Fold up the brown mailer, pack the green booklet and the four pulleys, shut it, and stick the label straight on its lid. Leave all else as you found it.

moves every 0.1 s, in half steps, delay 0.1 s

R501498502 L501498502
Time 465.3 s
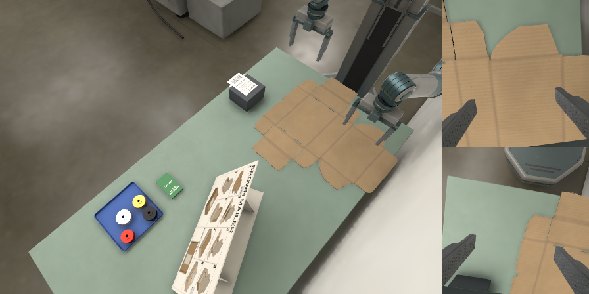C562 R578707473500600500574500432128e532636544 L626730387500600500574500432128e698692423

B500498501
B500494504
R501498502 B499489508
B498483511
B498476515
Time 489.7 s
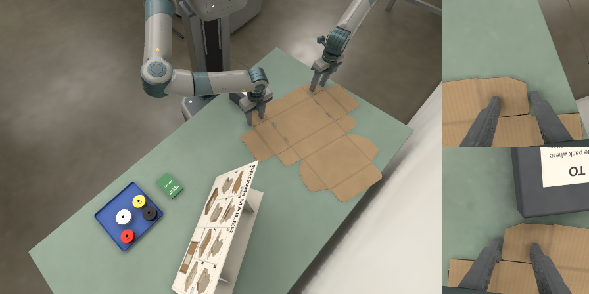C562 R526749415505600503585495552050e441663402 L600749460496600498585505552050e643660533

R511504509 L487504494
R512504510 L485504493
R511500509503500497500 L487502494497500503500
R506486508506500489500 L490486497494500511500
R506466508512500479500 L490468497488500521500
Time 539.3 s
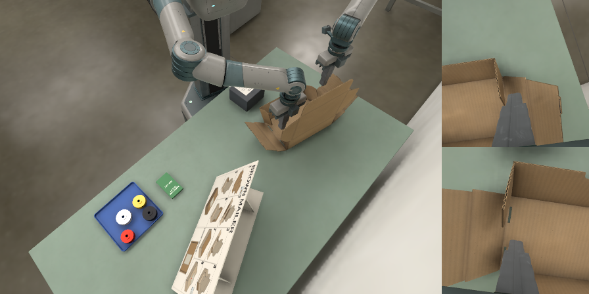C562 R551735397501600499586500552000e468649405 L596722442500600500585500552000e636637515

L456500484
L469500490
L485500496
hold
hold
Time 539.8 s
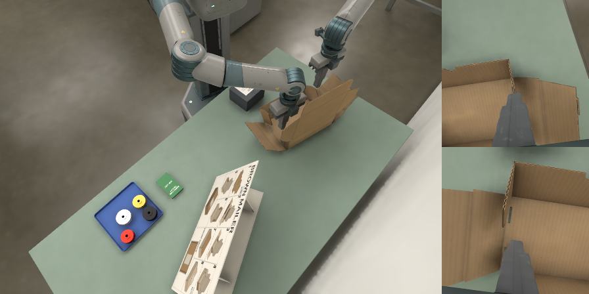C562 R551735397501600499585500552000e468649405 L590722440501600500585499552000e633638511

L498500499
hold
hold
L500500500
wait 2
L501512496e497502495
L504524493
L504530493500498500500
L502530491
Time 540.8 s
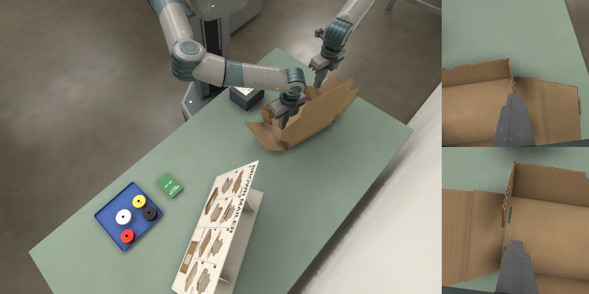C562 R551735397501600499585500552000e468649405 L590723439500600500585500552000e633638510

L508528481
L516526464500500500500
L524532452
L528540448
L528546448
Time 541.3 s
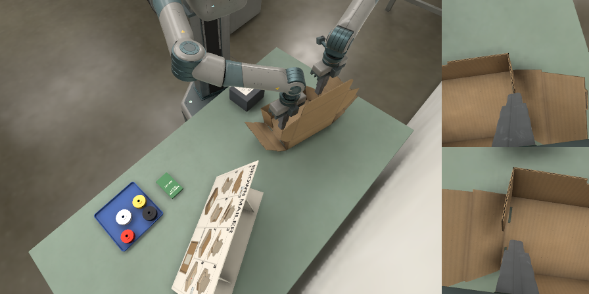C562 R551735397501600499585500552000e468649405 L592728434500600500585500553000e631641507

L525548453
L518542468
R496510502 L508532484
R493480505
R491446508
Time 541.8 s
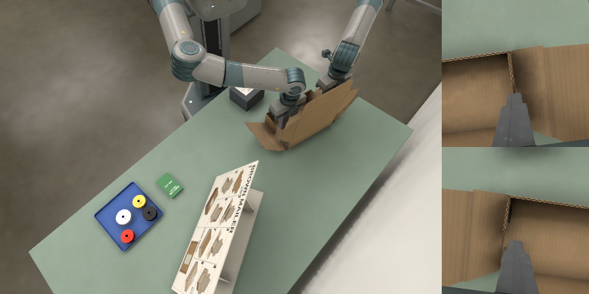C562 R551735397501600499585500552000e468649405 L597734426500600500585500553000e628646502

R482410506503500497500e472452493 L501516498
R470392501506500492500e449440489
R445398491510500485500
R424410479516500477500 Le495504493
R407424465520500470500
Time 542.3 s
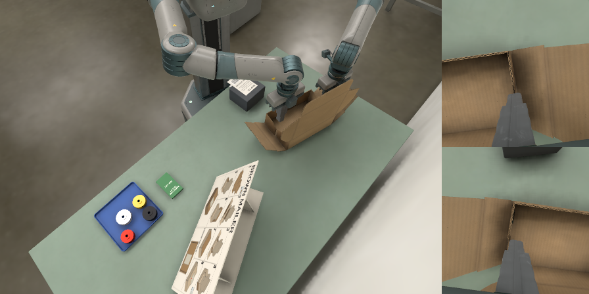C562 R547720398504600501585496552000e460641404 L597734426500600500585500553000e628646502

R399438453521500468500
R396460441521500468500
R397482433521498468500
R398498426521498468500e370546510
R400510423521500468500
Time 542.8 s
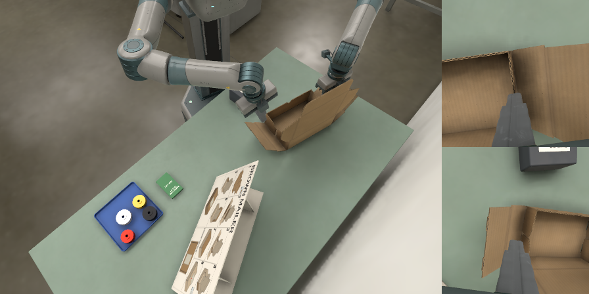C562 R527709389525596515582471550000e429643401 L597734426500600500585500553000e628645502

R412534430520500470500
R427564440519500471500
R449594455516500471500
R469608469513500475500
R483586483
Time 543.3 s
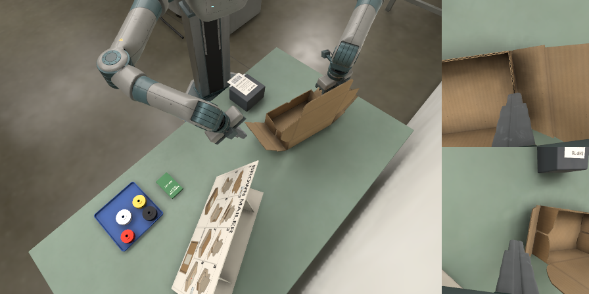C562 R510717375544585527573448545000e410655404 L597734426500600500585500553000e628645502

R494550492
hold
R502504501500502500500
Re503498500
hold
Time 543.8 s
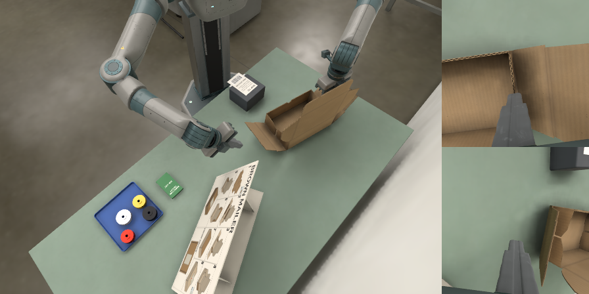C562 R508727373550581530569441543000e408663406 L597734425500600500585500553000e627645502

R502500501500500500500
hold
hold
R514532509507500488540 L503518500
R529562516516500474540 L503522500
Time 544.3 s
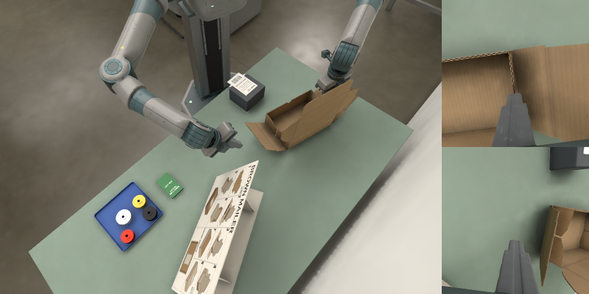C562 R508728373551581530569441542000e408663406 L597734425500600500585500553000e627645502

R555566534524500465540
R577542545523500462515e531578510
R590494554515500476500e530534501
R592458555504500493500e530490491
R595440558494500508500e538456482
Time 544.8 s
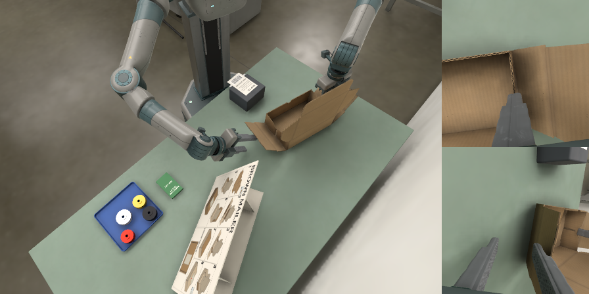C562 R520735381565565540555424534056e412676407 L597734425500600500585500553000e627645502

R595440560489500517500e552446478
R591456557488500518500e562450478
R582470552490500515500e564462482
R556486536494500511500
hold
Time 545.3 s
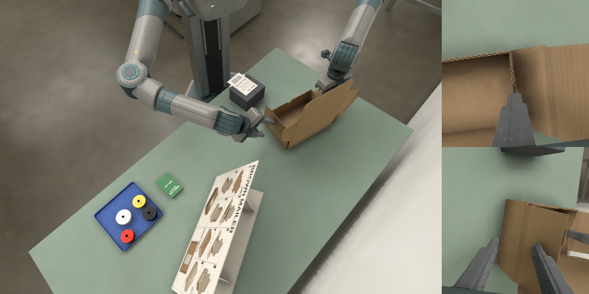C562 R538726392558573535562432539055e421667403 L597734425500600500585500553000e627645502

hold
R506498502
hold
hold
hold
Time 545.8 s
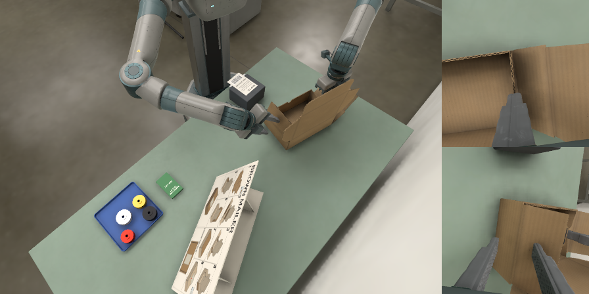C562 R540725393557574535563433539055e424665403 L597734425500600500585500553000e627645502

R516506508499500502500
R530514517497500503500
R538526523496500507500
R536534522495500509500
R526530516
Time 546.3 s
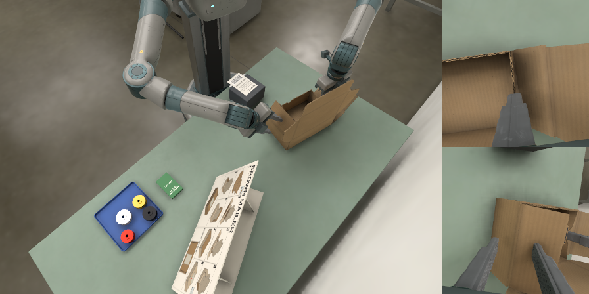C562 R544727395556576534564435540056e427665403 L596734425500600500585500553000e627645502

hold
hold
R503510503
hold
hold
